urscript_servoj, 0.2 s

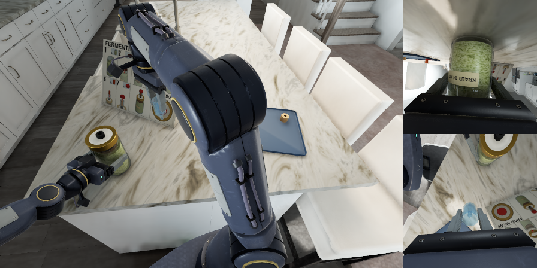R joints -52 34 -62 71 9 90 73, 487 -187 249, -1 -1 -100, 98 21 -1, 35. L joints 37 55 56 116 -3 -12 -68, 534 0 81, 58 -74 -34, 79 61 0, 94. Torso joints 521. Base. Head -34 48. Camera 38 -43 618, 55 -37 -75, -56 -83 0
servoj([-0.9075, 0.5848, -1.0820, 1.2309, 0.1531, 1.5788, 1.2737]) # right
rq_move(174) # right
servoj([0.6413, 0.9537, 0.9776, 2.0221, -0.0584, -0.2094, -1.1892]) # left
rq_move(38) # left
set_torso([0.521])
set_base([0.000, 0.000, 0.0000])
set_head([-0.5916, 0.8394])

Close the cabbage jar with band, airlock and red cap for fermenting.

servoj([-0.9204, 0.6693, -1.0363, 1.1317, 0.2103, 1.6259, 1.3642]) # right
rq_move(193) # right
servoj([0.6421, 0.9516, 0.9769, 2.0223, -0.0571, -0.2080, -1.1881]) # left
rq_move(58) # left
set_base([0.000, 0.000, 0.0005])
set_head([-0.5895, 0.8395])
